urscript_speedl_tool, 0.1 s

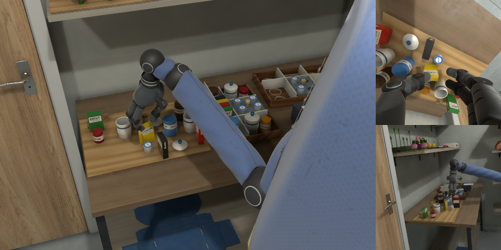R -162 869 1105, -16 98 13, -77 -4 -63, 34, tips 0 -29 176, 15 28 178, -15 28 178. Base. Camera 1021, -1 63 78, 100 2 0

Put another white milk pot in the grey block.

speedl(in_tool([0.035, 0.004, 0.170, 0.07, 0.28, -0.01]), a=5)
rq_move(197)
set_thumb([0.000, 0.000, 0.000])
set_index([0.000, 0.000, 0.000])
set_middle([0.000, 0.000, 0.000])
set_base([0.000, 0.000, 0.00])
